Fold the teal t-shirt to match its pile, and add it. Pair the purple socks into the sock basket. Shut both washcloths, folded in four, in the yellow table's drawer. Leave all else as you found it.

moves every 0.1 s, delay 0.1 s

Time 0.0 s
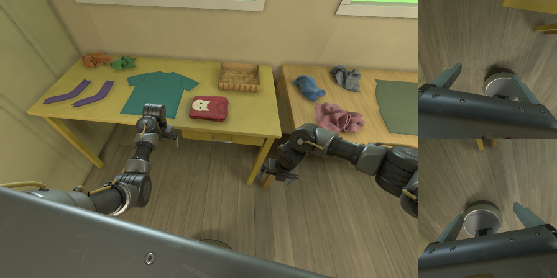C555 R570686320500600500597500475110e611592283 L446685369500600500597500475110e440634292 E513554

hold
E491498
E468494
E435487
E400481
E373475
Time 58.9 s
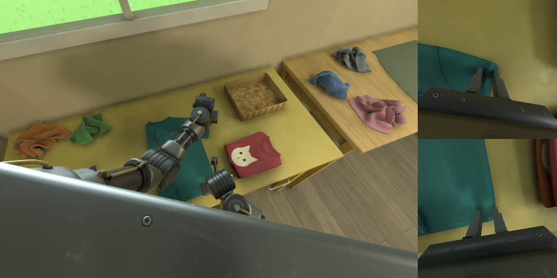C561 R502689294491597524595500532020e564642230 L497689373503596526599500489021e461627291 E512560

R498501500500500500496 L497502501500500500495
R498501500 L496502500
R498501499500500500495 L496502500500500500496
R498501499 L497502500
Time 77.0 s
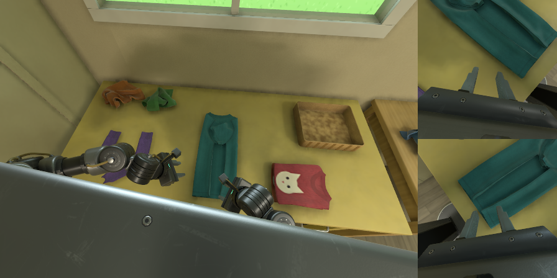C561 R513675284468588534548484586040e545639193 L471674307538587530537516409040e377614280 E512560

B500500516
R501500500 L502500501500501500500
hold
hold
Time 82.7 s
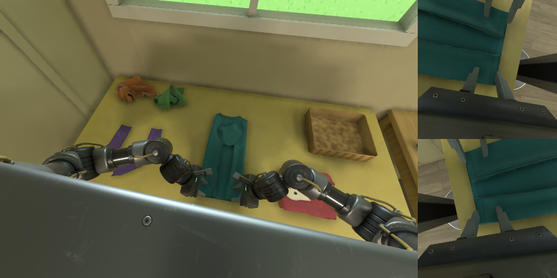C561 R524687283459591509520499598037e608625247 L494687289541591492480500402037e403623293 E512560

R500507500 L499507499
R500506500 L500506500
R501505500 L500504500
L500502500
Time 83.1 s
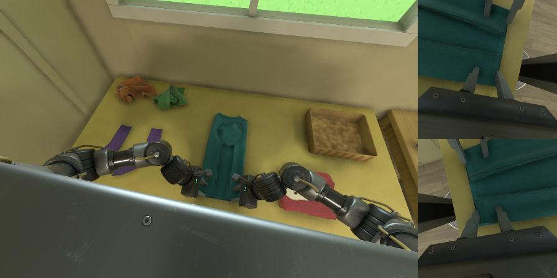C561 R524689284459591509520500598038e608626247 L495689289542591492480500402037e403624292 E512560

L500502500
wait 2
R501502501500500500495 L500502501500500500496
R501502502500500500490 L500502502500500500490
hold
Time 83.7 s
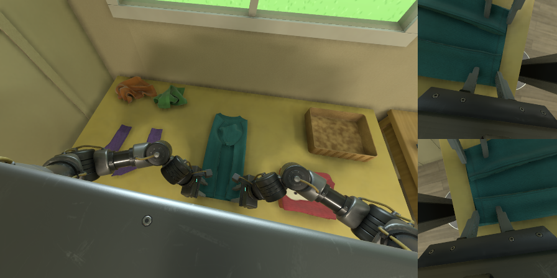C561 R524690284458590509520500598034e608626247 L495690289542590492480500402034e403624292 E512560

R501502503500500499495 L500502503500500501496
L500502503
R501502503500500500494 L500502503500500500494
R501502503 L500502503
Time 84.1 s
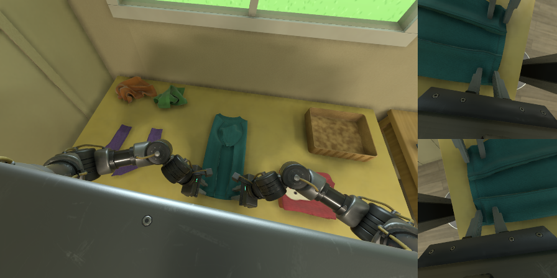C561 R524690284458591509520500598024e608626248 L495690290541591491480500402024e403624292 E512560

R501502503500500500495 L500502503500500500495
R501502503 L500502503
R501502503500500499495 L500502503500500501495
R501502503 L500502503
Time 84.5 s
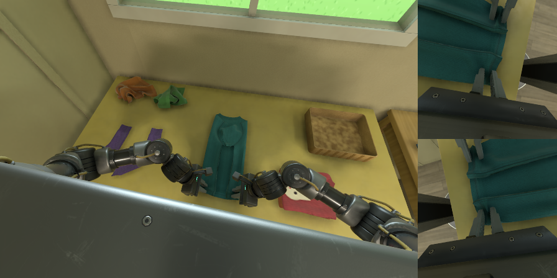C561 R525690285458590508519500598014e608626248 L495689291542590491480500402014e403624293 E512560

R501502503500500499497 L500502503501500500497
L500502503501500500500
R500501502 L500502503
R500501502 L500502504
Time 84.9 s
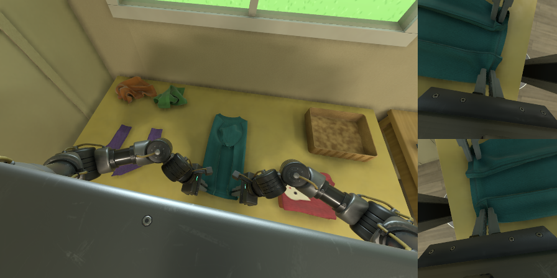C561 R525690286459591509519500598006e607626249 L495689292542590491480500402008e403624293 E512560

R501502503
L500502503
hold
R500501501500501500500
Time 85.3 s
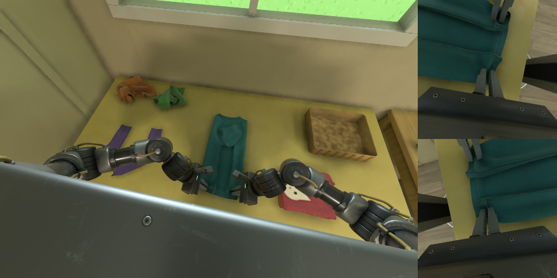C561 R525690287459591508519500598006e607626249 L495689292542590491479500402008e404624293 E512560

hold
hold
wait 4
R501495503501500500500 L500495504501500500500
R502488506503500499500 L501488507503500500500
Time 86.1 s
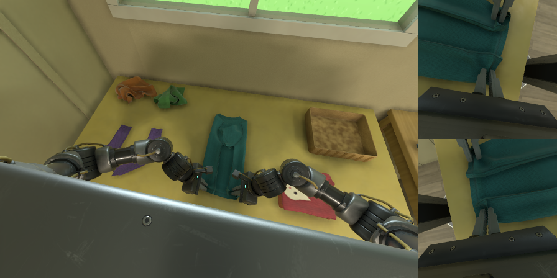C561 R525690287459591509520500598006e607626249 L495689292542590491479500402008e404624293 E512560

R502480511505500499500 L503480512505500499500
R502475514506500499500 L503475515506500499500
R503472518506500499500 L504472519506500499500
R504473519505500499500 L504473520506500499500
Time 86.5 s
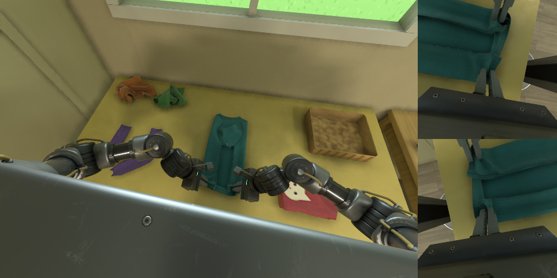C561 R526682290460590514520494598005e609624251 L496682296543590496479506402007e404621296 E512560

R504474521505500499500e504485524 L504474521505500499500
R504475522505500499500e507478528 L504475522504500499500
R504476523504500499500e506478527 L505476523504500499500
R505477525504500499500e506476526 L505477525504500499500e505479524
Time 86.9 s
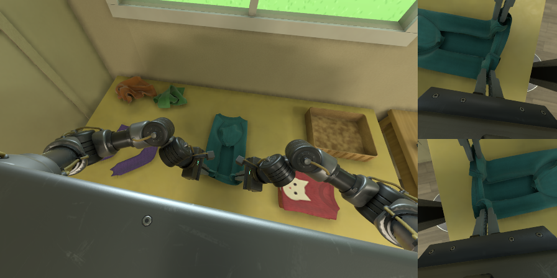C561 R527672298461590521520486597005e611617260 L498671305544590503480513403007e406616304 E512560

R505479525504500499500e506476525 L505479525504500500500e504475527
R506480527504500499500e505477522 L505480527504500500500e504477524
R505482528503500500500 L506482528504500499500
R505484529503500500500 L506484529503500499500
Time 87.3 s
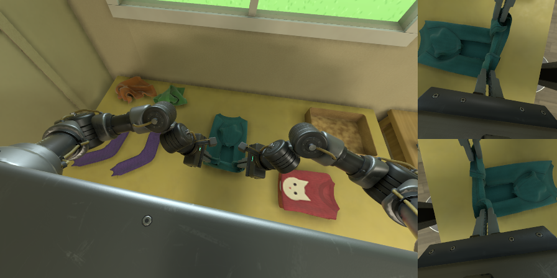C561 R530663309462589526520480596005e613608270 L500663315545589508480519404007e408608313 E512560

R505485530503500499500 L505485530503500499500
R506487530503500499500 L505487530503500500500
R506489531503500499500 L506489531503500500500
R506493532 L507492532
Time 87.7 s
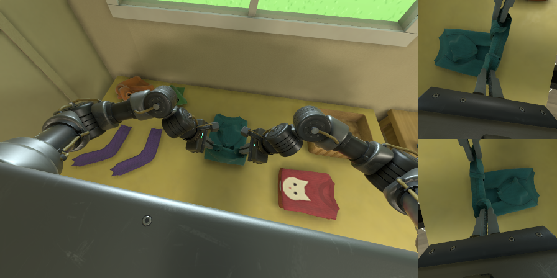C561 R532657321463588529520476595005e613603276 L502657327546588512480523405007e410603318 E512560

R506497532 L506498532
R506502531499500501500 L506503532499500500500
R506508531498500501500 L505508531498499500500
R506512529497500501500 L505512529497499500500
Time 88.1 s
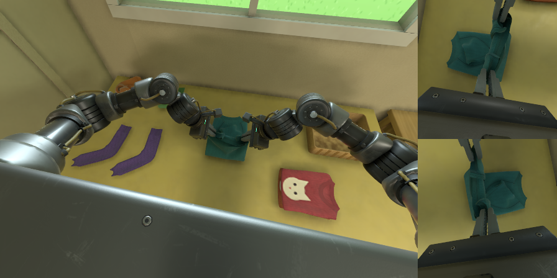C561 R535655333463588530519476595005e611600280 L505655340546588512480524405007e413600321 E512560

R506515528497500500500 L505515528497500501500
R506516527497500500500 L506516527497500501500
R505517527497500501500 L505517526497500501500
R505518526497500501500 L505517526497500500500
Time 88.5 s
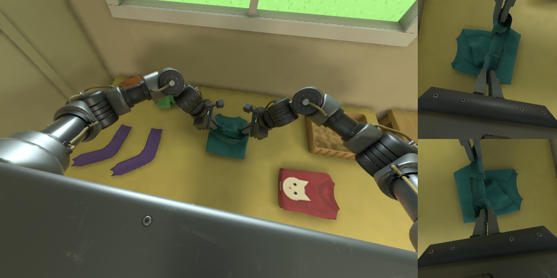C561 R537661345462589526519480596005e606599284 L507661351545589509480519404007e420599323 E512560

R505519526497500501500 L505518526497500500500
R505520524496500500500 L504520525496500501500
R505521523495501500500 L504521524496500501500
R504522523495501500500 L505522523496499501500
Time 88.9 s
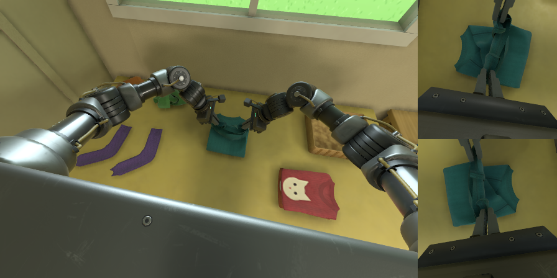C561 R539669355461590521519486597005e598597290 L509669362544590504479514403007e429598326 E512560

R504522520496500501500 L504522520496499501500
R503522518496500501500 L503522518496500501500
R503519513497500500500 L502518514497500501500
R502512509e450486515 L501512510e536488502
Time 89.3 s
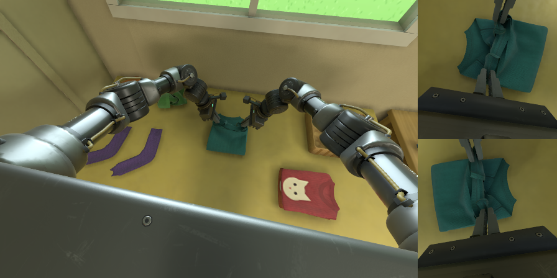C561 R541678364459590515519493598005e582592298 L511678370543590498479508402007e445594327 E512560

R503509507500502499500e463491508 L500509506499499501500e533490500
R503505507500501500500e474496503 L500506505e534491497
R503503504499500500500e486499501 L500503503e524495498
Le509498500
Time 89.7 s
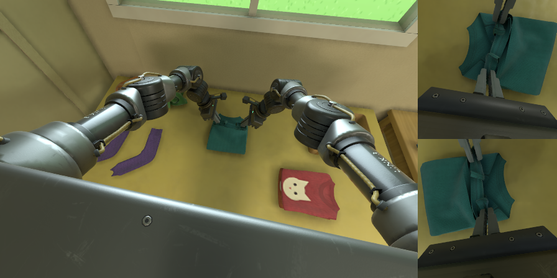C561 R542682367459590514520494598005e566589303 L512682373543590496480505402007e460590326 E512560

Le502500501
Le501500501
L500500500e500499500
Le500499501
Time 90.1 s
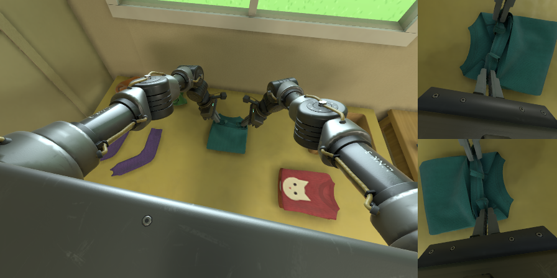C561 R542682368459590513520495598005e565588303 L512682373543590496480505402007e462589326 E512560

Le500499501
hold
hold
hold
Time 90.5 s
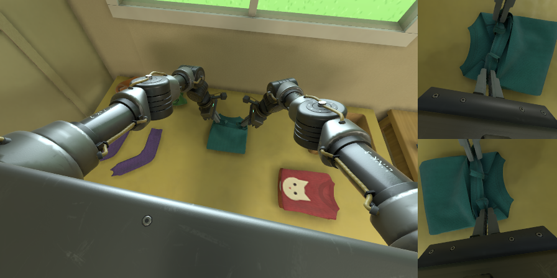C561 R542682368459590513520495598005e565589303 L512682374543590496480505402007e462589326 E512560

hold
hold
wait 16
R500501500501500500510e506501500 L500501500501500500508
R500502500502500499525e512501500 L500502501502500500523
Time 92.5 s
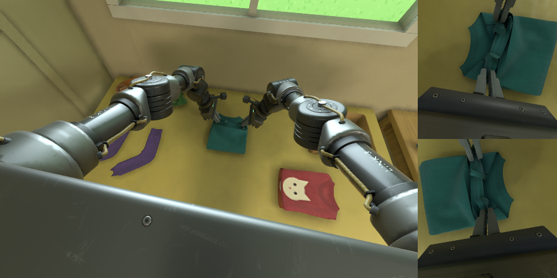C561 R542682368459590513520494598005e565589303 L512682374543590496480506402007e462589326 E512560

R500502501502500499500e514502499 L499502501502500500500
R500501501502500500530e513502498 L500501501502500499530
R500502501502500500500e512502498 L500502501502500499500
R501501501503500500517e512503497 L501501501503500499517
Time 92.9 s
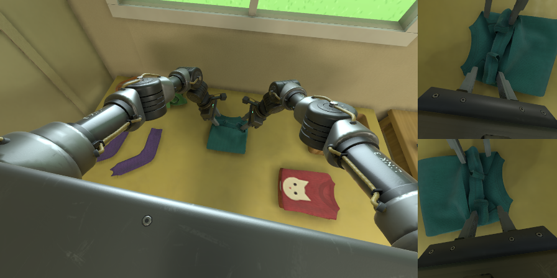C561 R542683368460590516520491598045e569589302 L512683374543590499480508402045e457591327 E512560

R500501501503500499500e511504497 L500501501503500500500
R501502500502500499500e510504497 L500501501502500500500
Re506502499
L500501500
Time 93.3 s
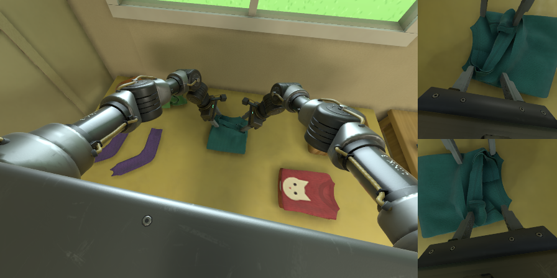C561 R542684368461590519520488597060e574590301 L512683375543590502480512403060e453593327 E512560

hold
hold
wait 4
L499500500
hold
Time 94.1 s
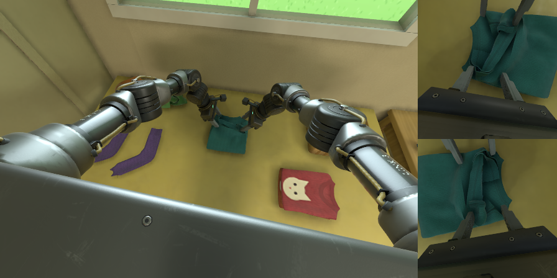C561 R542683368461590519520488597060e574590301 L512683375543590502480512403060e453593327 E512560

hold
hold
R500499499501500500512
R500497498502500500523
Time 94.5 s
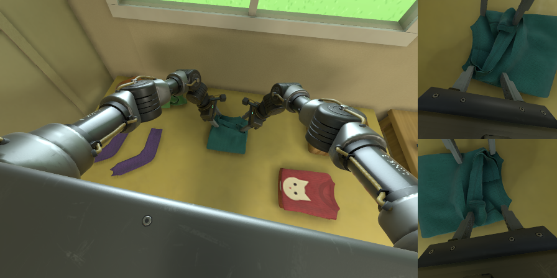C561 R542683368461590519520488597060e574590301 L512683375543590502480512403060e453593327 E512560

R500496498
R500496497502500500534
R499497497
R499497497501500500500
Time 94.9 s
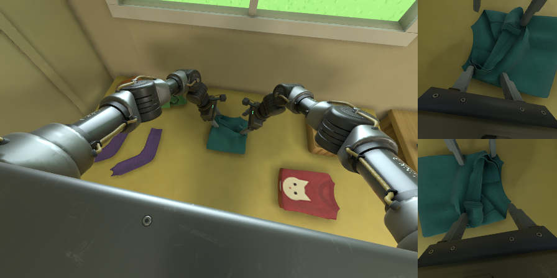C561 R542682367461590521520485597094e581591299 L512683375543590502480512403060e453593327 E512560

R499498499501500500500
R500499499
hold
hold
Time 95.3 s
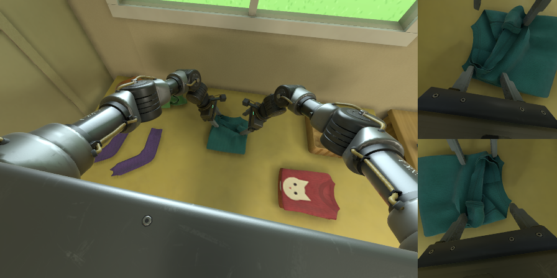C561 R542681367462590522520484597094e584592298 L512683375543590502480512403060e453593327 E512560

hold
hold
hold
R499500500
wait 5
